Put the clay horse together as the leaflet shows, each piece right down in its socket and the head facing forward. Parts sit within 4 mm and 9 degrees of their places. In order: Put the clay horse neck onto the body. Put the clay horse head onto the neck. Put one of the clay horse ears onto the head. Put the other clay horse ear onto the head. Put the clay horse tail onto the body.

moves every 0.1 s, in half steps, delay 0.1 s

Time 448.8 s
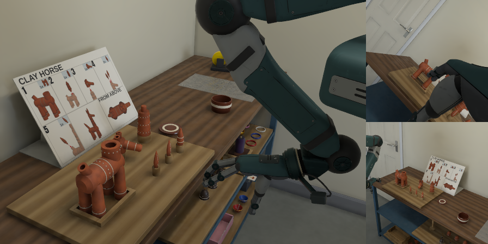C527 R531620405453588507414453521096t515488623i521606624m504606625e520524411

hold
B505500500
B518500500
B531500500
B537500500
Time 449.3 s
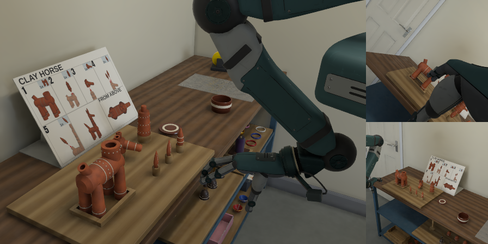C527 R529620408453588507415452521096t515488623i521606624m504606625e518524414

B530500500
B516500500
hold
hold
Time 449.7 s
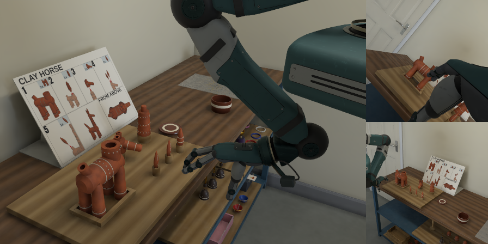C527 R521620416453588507414453521096t515488623i521606624m504606625e510524422

hold
hold
hold
hold
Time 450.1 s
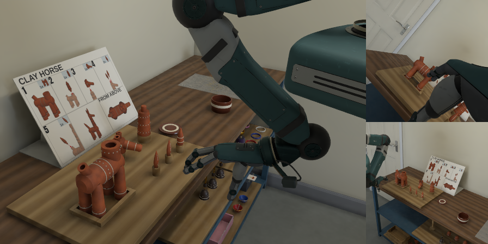C527 R521620416453588507414453521096t515488623i521606624m504606625e510524422

R479498536511506495500t500504501i500496501m500495500
R457496575519512489500t500512501i500488501m500488500
R447494595522512486500t500510501i500486501m500488500
R448494597524510485500t500512500i500489500m500488500
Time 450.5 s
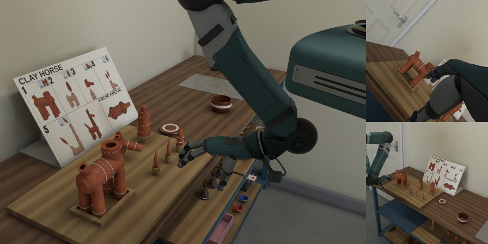C527 R516620426458589517413455521086t515496625i521597626m504598625e511518429

R449496596523508483500t500505500i500499500m500498500
R448496597523506483500t500509501i500496500m500497500
R447498599522502481500t500505500i500496500m500495500
R448498599520500482500i500497500m500495500
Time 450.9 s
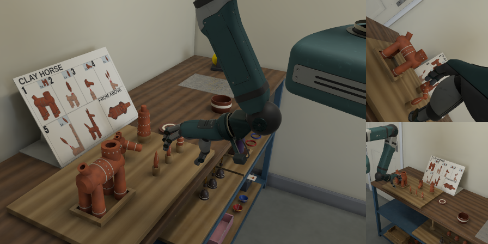C527 R504619447470589534409462518070t515505625i521589626m504591625e515503442

R448498599520500482500i500497500m500495500
R448500599519498480500t500508500i500494500
R448502599519496480500t500501500i500498500
R449502596518494481500t500508500i500496500m500497500
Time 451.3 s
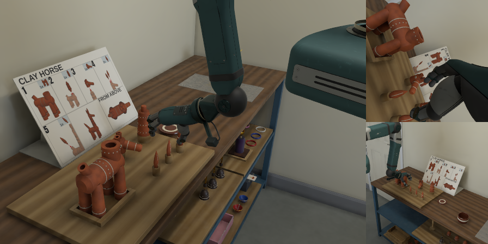C527 R493620469482586547404474512059t515511625i521584626m504586625e520493450

R448504597517494479500t500497500i500502500m500499500
R448506597517492479500m500501500
R448506597515492480500m500501500
R449508596515492480500m500501500
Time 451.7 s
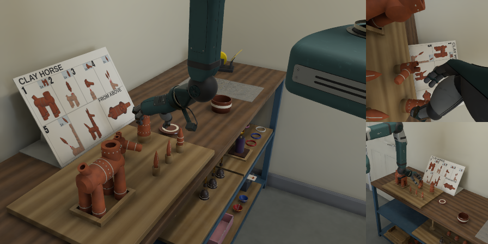C527 R482621490492581557401487504060t515510625i521585626m504585625e524492455

R454508587514490483500
R463506572511492486500
R477502541507494490500
hold
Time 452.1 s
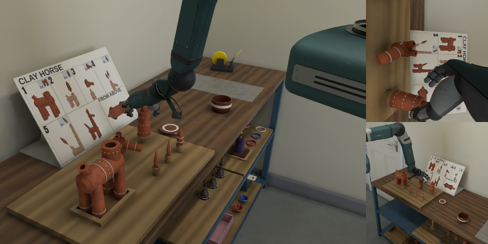C527 R473622508498577564400500498061t515509625i521585626m504585625e526496459

hold
hold
R500520515501502502500
R503536530500506500500
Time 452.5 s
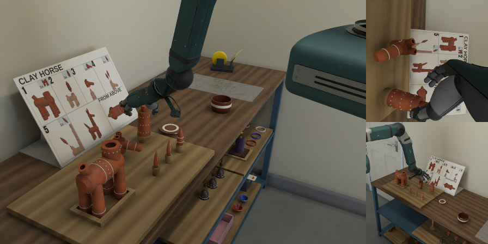C527 R473622508498576565400500497061t515509625i521585626m504585625e526496459

R502540534
R500534529500504500500
R501530522501504502500
R500522520
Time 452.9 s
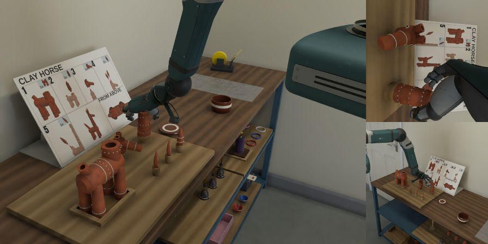C527 R473631515501576565400500501061t515509625i521585626m504585625e527505462

R500512513500502500500
hold
hold
Rt500504500i500496500m500495500
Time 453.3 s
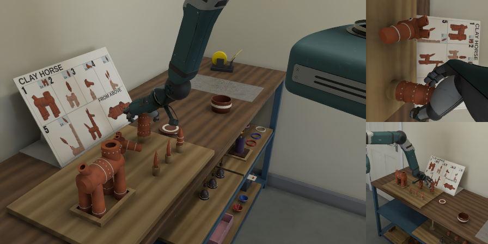C527 R473633517501576565400500502061t515509625i521585626m504585625e528510462

hold
Rt500504500i500496500m500495500
Rt500504500i500495500m500495500
Rt500504500i500495500m500495500
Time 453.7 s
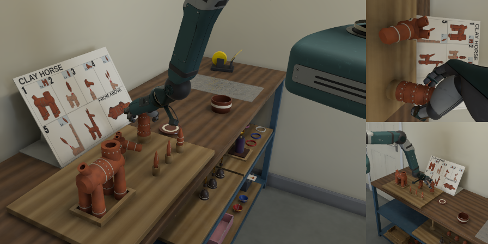C527 R473633517501576565400500502053t515513625i521581626m504580625e528510462

Rt500504500i500495500m500495500
Rt500504500i500494500m500495500
Rt500504500i500494500m500495500
Rt500504500i500494500m500495500
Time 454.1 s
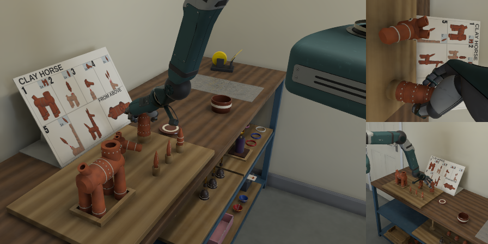C527 R473633517501576565400500502041t515517625i521574626m504574625e528510462

Rt500505500i500494500m500495500
Rt500505500i500499500m500495500
Rt500504499i500496499m500499499
Rt500513497i500490497m500496498
Rt501521494i500485495m500493497
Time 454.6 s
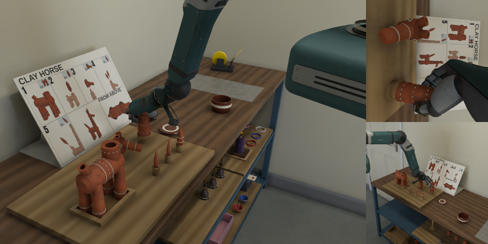C527 R473633517501576565400500502035t515520625i521571626m504570626e528509462

Rt502524493i499484495m500492497
Ri499484496m500492498
hold
Rt502523494
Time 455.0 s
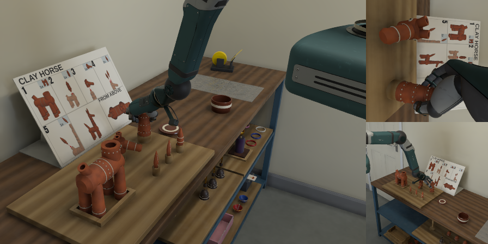C527 R473633517501576565400500502032t515522624i521569625m504569625e528510462

hold
R500496500
R502478499
R501458497
R498442492500498500500
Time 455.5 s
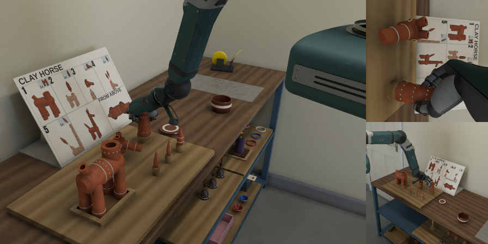C527 R473631517501576565400500502032t516522624i521569625m504569625e528508462

R496434482
R494422463500494500500
R493416446500492500500
R490414434500490500500
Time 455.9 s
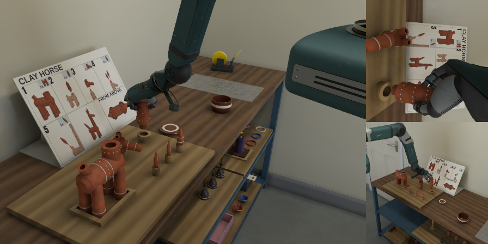C527 R473618513500576565400500499032t516522624i521569625m504569625e527493460

R490418430500488500500
R488426422500486500500
R488434415500486500500
R485442410500484500500
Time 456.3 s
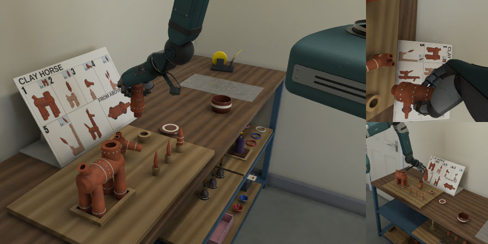C527 R470600497494576565400500491032t516522624i521569625m504569625e527475452

R484452404500482500500
R484466397500480500500
R483476396500480500500
R482484394500478500500
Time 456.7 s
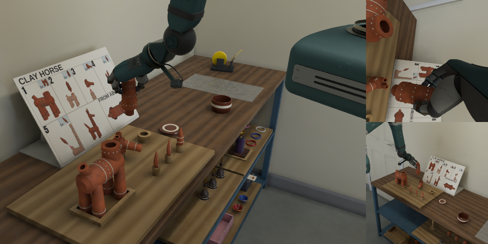C527 R467590477485576563402500478032t516522624i521569625m504569625e526464441

R481488392500478500500
R482492389499478498500
R483498396498480501500
R488518422498484501500
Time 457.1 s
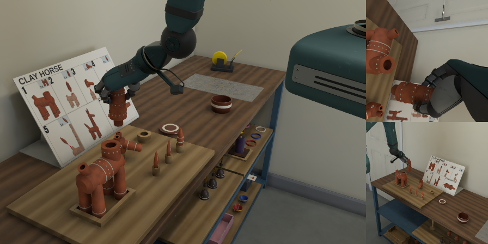C527 R463587455476576560407500463032t516522624i521569625m504569625e523460429

R494534452500490500500
R494526478
R498510492
R500500496
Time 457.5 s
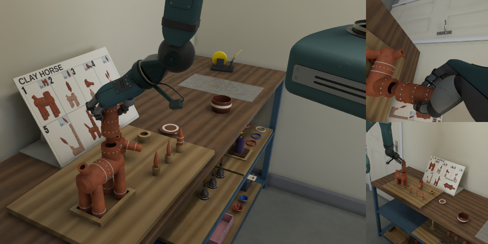C527 R461592443471576558411500455032t516522624i521569625m504569625e520464424

R501498497500500500500
hold
R500504500
R500508500499500498500
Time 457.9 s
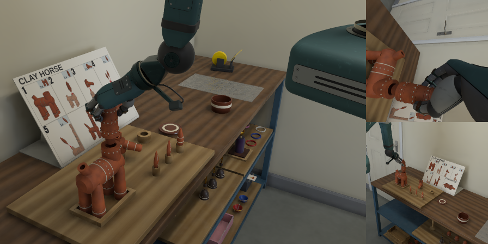C527 R461592443471576558411500455032t516522624i521569625m504569625e519464424

R500510500
R500510500
R502510499
R502510499
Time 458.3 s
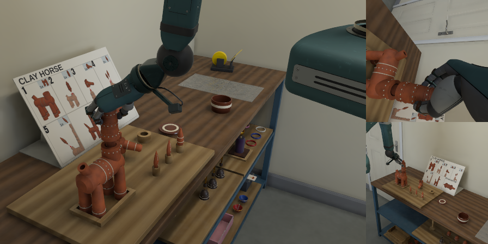C527 R461595443471577558411500455032t516522624i521569625m504569625e518466424

R502510499
R500510500
R500510500
R500510500
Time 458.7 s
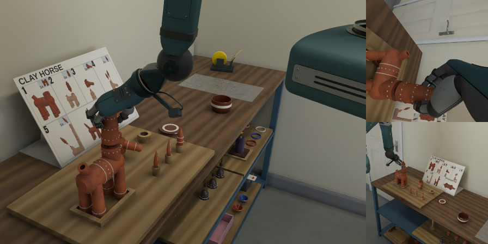C527 R461597443471577558411500455032t516522624i521569625m504569625e517468424

R500510500
R502510499
hold
hold
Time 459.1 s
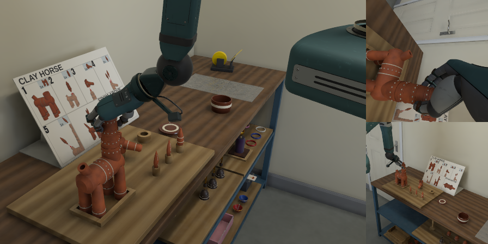C527 R461600443471577558411500455032t516522624i521569625m504569625e516470424

hold
R500502500t500514497i499490498m501495498
Rt500502500i500498500m500499500
Rt500498500i500502500m500502500
Rt500497500i500504500m500504500
Rt500493500i500508500m500509500
Rt500490500i500511500m500511500
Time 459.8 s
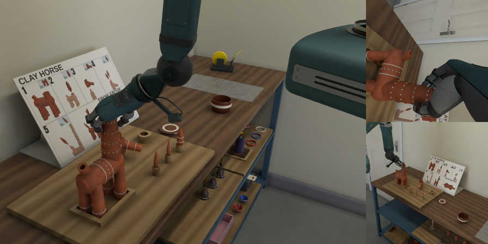C527 R461600443471577558411500455037t515519624i521572626m504571625e516470424

Rt500494500i500508500m500508500
hold
hold
hold
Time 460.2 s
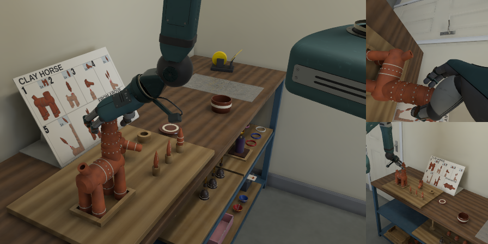C527 R461600443471577558411500455055t515512624i521582626m504582626e516471424

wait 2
R510476482500496500500
R522452466500494500500
R533442463501492497500
R547448474504492494500
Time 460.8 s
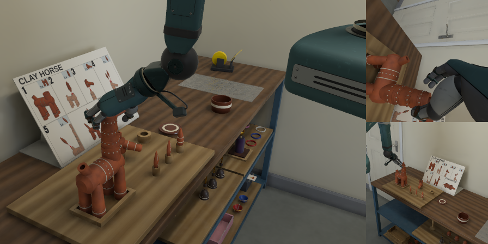C527 R464594438470577557412500452055t515512624i521582626m504582625e518465422

R570466499509494485500
R588486523511496475500t500506500i500495500m500495500
R595496540511496471500
R594506547511496466500t500501500i500499500m500499500
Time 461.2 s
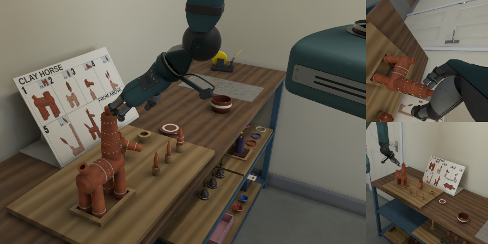C527 R480587439477577560415514449050t515514624i521579626m504579626e525454421

R579524561512492459500t500506499i500497499m500498499
R555542572510488454500t500499500i500499500m500499500
R517562576505484454500t500505500i500496500m500497500
R481574575501480455500t500499500i500499500m500499500
